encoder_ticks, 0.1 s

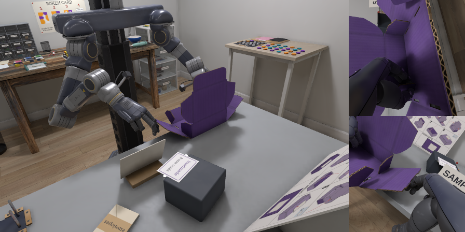R joints 58 40 -61 113 47 -78 15, 493 -163 41, 9 28 -96, 95 25 16, 75, tips 15 2 125, 23 92 126, 6 92 125, -10 40 66, -22 39 60. L joints 40 44 -70 104 22 -64 -26, 570 111 20, 58 31 -75, -51 86 -4, 0, tips 17 -43 122, 23 -56 123, 9 -54 124, -10 -43 56, -22 -42 51. Torso joints 446. Base. Camera 1104 -466 473, -71 50 -50, 60 80 -5
2708,2505,1351,3332,2585,1166,2224,75,15,2,125,23,92,126,6,92,125,-10,40,66,-22,39,60,2500,2553,1249,3232,2298,1318,1747,0,17,-43,122,23,-56,123,9,-54,124,-10,-43,56,-22,-42,51,446,0,0,2048

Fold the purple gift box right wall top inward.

2686,2479,1328,3393,2488,1177,2321,78,15,1,125,23,93,126,6,93,125,-10,40,66,-21,39,60,2502,2547,1241,3218,2301,1321,1741,0,19,-68,109,21,-45,119,5,-41,117,-10,-43,56,-21,-41,51,444,0,0,2048
